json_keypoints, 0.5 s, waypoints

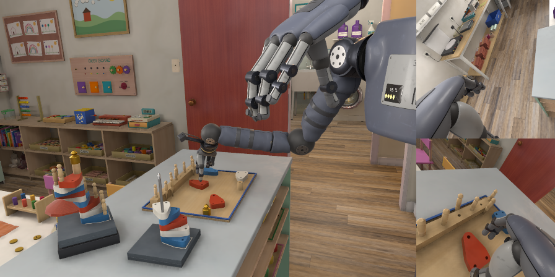R 420 -630 61, 15 -4 -99, -25 -97 0, 61, tips 15 9 124, 23 85 126, 6 85 126, -10 40 66, -21 39 60. L 519 178 466, 0 0 -100, -100 0 0, 96, tips 15 12 123, 21 -106 124, 4 -106 125, -13 -107 122, -28 -104 102. Base. Camera 760 546 541, -30 -92 -26, -95 32 -5
{"right": {"points": [401.7, -624.6, 179.8, 430.3, -590.6, 61.2, 409.6, -669.2, 61.5], "thumb": [14.7, 8.9, 124.5], "index": [23.4, 85.0, 125.5], "middle": [6.0, 85.5, 125.6], "ring": [-9.8, 40.5, 65.9], "little": [-21.4, 39.2, 59.7]}, "left": {"points": [519.6, 178.3, 585.6, 461.5, 178.2, 465.6, 577.5, 178.3, 465.5], "thumb": [15.1, 12.0, 123.1], "index": [21.1, -105.7, 124.2], "middle": [4.0, -106.2, 125.3], "ring": [-12.5, -106.9, 121.5], "little": [-28.1, -104.4, 102.2]}, "base": [0.0, 0.0, 0.000]}

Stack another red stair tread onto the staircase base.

{"right": {"points": [395.0, -600.1, 177.3, 445.4, -596.4, 61.1, 383.8, -649.5, 61.2], "thumb": [14.5, 8.7, 124.4], "index": [23.4, 85.2, 125.6], "middle": [6.0, 85.0, 125.8], "little": [-21.2, 39.2, 59.8]}, "left": {"points": [519.5, 178.5, 585.5, 461.4, 178.4, 465.5, 577.4, 178.5, 465.5]}}
